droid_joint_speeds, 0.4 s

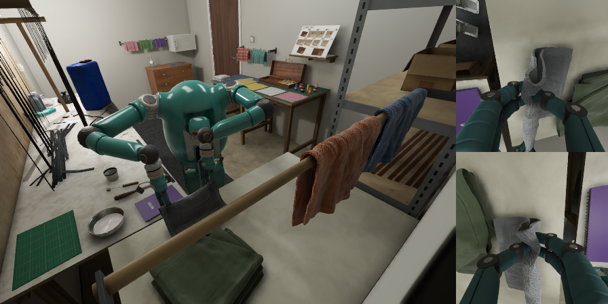R joints 71 68 -63 105 -103 76 38, 500 -249 928, 23 5 -97, -93 -26 -24, 0, tips 0 -8 143, 12 9 146, -12 9 146. L joints 94 29 -82 98 -107 74 107, 449 -60 927, 28 -12 -95, 94 26 24, 0, tips 0 8 143, 12 -8 146, -12 -8 145. Torso joints 486. Base. Camera 1133 -182 1554, -80 26 -54, 34 94 -5

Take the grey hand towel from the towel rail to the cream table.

[-0.13, 0.09, -0.11, 0.18, -0.09, -0.14, 0.11, 1.00, 0.000, 0.000, 0.000, 0.000, 0.000, 0.000, 0.000, 0.000, 0.000, -0.08, -0.12, -0.09, 0.07, -0.11, 0.00, 0.19, 1.00, 0.000, 0.000, 0.000, 0.000, 0.000, 0.000, 0.000, 0.000, 0.000, 0.000, 0.000, 0.000, 0.000]
